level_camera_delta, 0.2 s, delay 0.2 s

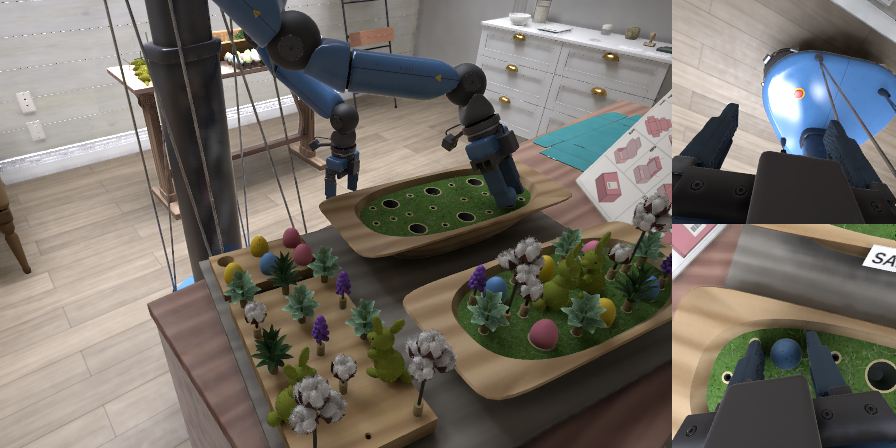R 341 437 749, 45 82 -36, -62 0 -78, 47. L 30 657 1114, 0 100 0, -59 0 -81, 94. Base. Camera 1339, 1 57 82, 100 -2 0

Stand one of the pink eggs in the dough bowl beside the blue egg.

R499490500500500500500 L500500500 B500500500
